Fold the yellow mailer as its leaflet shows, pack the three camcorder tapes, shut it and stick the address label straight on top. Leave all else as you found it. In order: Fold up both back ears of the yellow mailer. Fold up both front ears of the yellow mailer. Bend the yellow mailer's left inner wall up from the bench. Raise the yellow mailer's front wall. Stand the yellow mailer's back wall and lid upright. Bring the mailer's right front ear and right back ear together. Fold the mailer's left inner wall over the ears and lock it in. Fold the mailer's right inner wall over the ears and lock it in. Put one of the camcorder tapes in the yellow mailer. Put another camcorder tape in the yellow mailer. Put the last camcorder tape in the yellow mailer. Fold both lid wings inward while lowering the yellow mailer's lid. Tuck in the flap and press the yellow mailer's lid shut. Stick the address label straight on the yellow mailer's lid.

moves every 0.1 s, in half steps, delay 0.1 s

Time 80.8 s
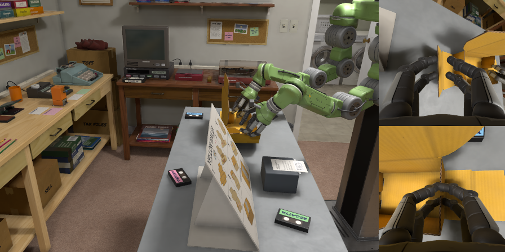C523 R560646627446583489497511599000t519492645i518500640m482505644r482493645e665608661 L561632538448578535499459591023t518520646i518481646m482481646r482519646e658607551

L519544431498500482500r500502501
L510554453499504486500
Re493512499 L503558479t500502500i500497500m500498500r500503500e494498489
Rt500532480 L500560500504500498500t500505500i500495500m500495500r500505500
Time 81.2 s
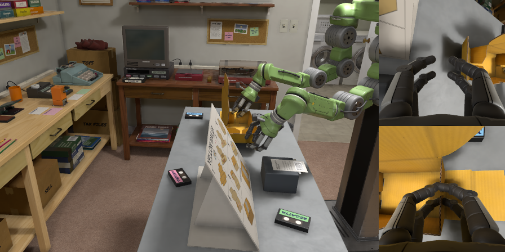C523 R560646626446583489497511599000t519492645i518500641m482505644r482493645e665609660 L563643529455582536498458591027t518521646i518479646m482479646r482521646e656605546

L498560514508500500500i500495500
L498542514507500501500
hold
hold
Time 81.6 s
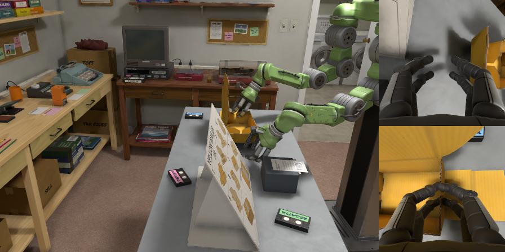C523 R560646627446583489497511599000t519492645i518500641m482505644r482493645e665609660 L563650531455580540498454589035t518525646i518475647m482475646r482525646e657608546

hold
L472482537501502501500t500502500i500498500m500498500r500502500
L450466571504504504500t500508500i500492500m500492500r500508500
L453462579513500509500t500513500i500488500m500488500r500513500
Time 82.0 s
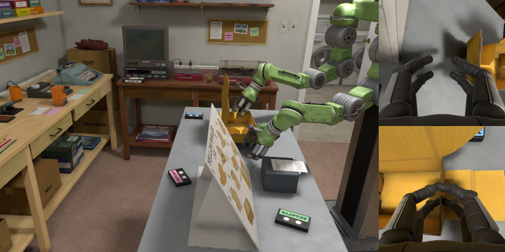C523 R561646627446583489497511599000t519492645i518500641m482505644r482493645e665609660 L558646538454578542500453588040t518528646i518472647m482473646r482527646e654606548

L470470575522494512500t500510500m500489500r500512500
L480470571522492514500r500510500
L481468569516490515500r500507500
L488466562509490516500r500506500
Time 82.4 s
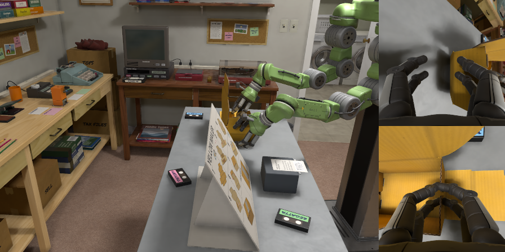C523 R560646627446583489497511599000t519492645i518500641m482505644r482493645e665609660 L553638555443566549500441580059t518537646i518463647m482462646r482538646e657609553

L495466557504490514500
L499474558501490514500r500504500
L501484562499490513500
L502500561498492511500
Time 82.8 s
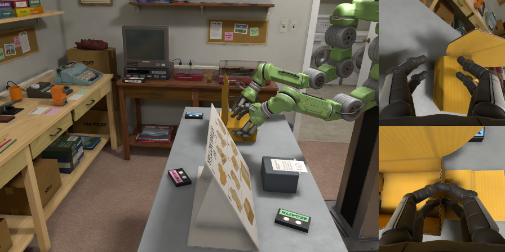C523 R560646627446583489497511599000t519492645i518500641m482505644r482493645e665609660 L552633565434560545500440580059t518538646i518463647m482462646r482540646e664613561

L502512558492492509500t500499500i500501500m500501500r500499500
L496522550482488505500t500497500i500504500m500504500r500496500
L491526543475484501500t500493499i500511499m500511499r500489499
L495530533472480499500t500486497i500521496m500521496r500480497
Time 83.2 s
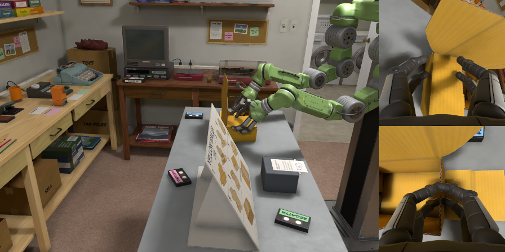C523 R560646627445583489497511599000t519492645i518500641m482505644r482493645e665609660 L552636576427562529494452588048t518533646i518469646m482465646r482536646e670617568

L499532526469478496500t500486497i500520495m500521495r500479496
L500538518467482492500t500503501i500495501m500501501r500500501
L498540514467486489500t500506502i500489503m500499502r500504502
L498542511471492485500m500498502r500508503
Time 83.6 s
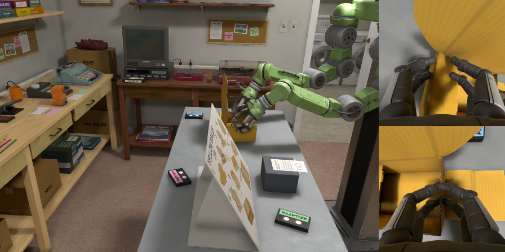C523 R560646627445583489497511599000t519492645i518500641m482505644r482493645e665609660 L552641577428569508483472594040t518530646i518474646m482468646r482529646e671617573

L495530506474498484500t500498501i500498501m500499501r500502501
L493528502475504486500t500495499i500510498m500509498r500491498
L494530500478508486500t500487497i500522494m500521494r500478494
L494528497479516487500t500479492i500533486m500535487r500465487
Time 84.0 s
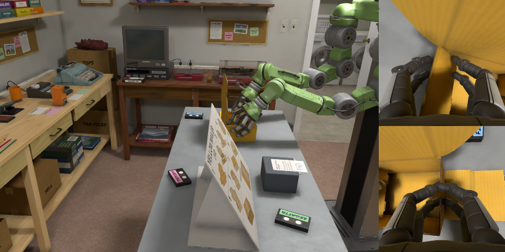C523 R560646627445583489497511599000t519492645i518500641m482505644r482493645e665609660 L551647578435576496483491598031t518525645i518478645m482471645r482527645e667616575

L494528500482520490500t500479492i500532485m500536486r500466485
L496528504488522492500t500490496i500523490m500525491r500479491
L498528509493520493500t500502501i500514496m500514496r500487495
L498528509495516493500t500492496i500527487m500526488r500473486
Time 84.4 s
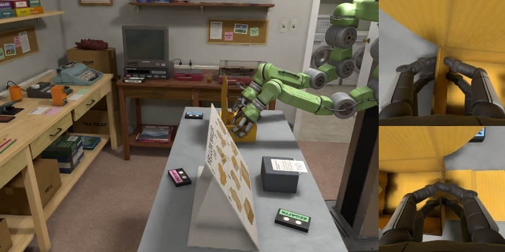C523 R560646626445583489497511599000t519492645i518500641m482505644r482493645e664609660 L551648576437578496496501600009t518510640i518485641m482484642r482516643e665615575

Ri500466475 L496528507497510495500t500488494i500532483m500531484r500467481
L496528504504506496500
R500526506503500494500 L499526501511504497500m500528485
R500520506503500503500 L499524499518504498500
